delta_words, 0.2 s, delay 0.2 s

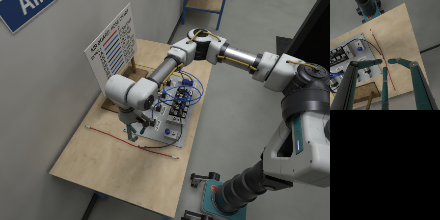R -122 723 368, 4 100 0, -94 4 -33, 19, tips 0 -16 200, 14 8 199, -14 8 199. Base. Camera 1841, 0 83 56, 100 1 0

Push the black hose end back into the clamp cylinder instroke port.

R right 5 down 107 near 10 cw 30 tipright 13 close 1t500500500i500500500m500500500 B500500500
